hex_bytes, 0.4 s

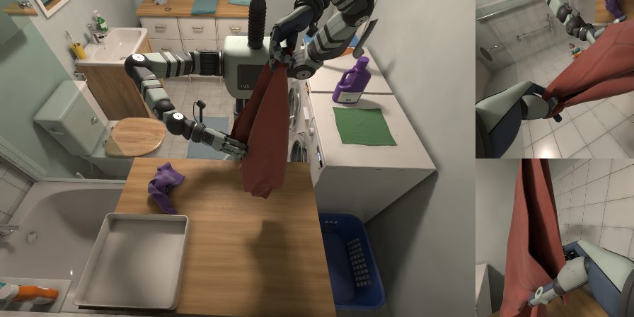R 0 563 468, 80 55 22, 47 -37 -80, 81, tips 13 -11 103, 17 86 105, 3 89 105, -11 90 102. L 108 277 455, 6 50 -86, 100 0 7, 0, tips 20 -59 93, 16 -70 108, 5 -28 99, -10 -56 103. Base. Camera 1821, 0 81 58, 100 0 0

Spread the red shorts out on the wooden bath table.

7FC7F483B800800800000800800800800800800800800800800800800800804800800800800FFF800800800800800800800800800800800800800800800
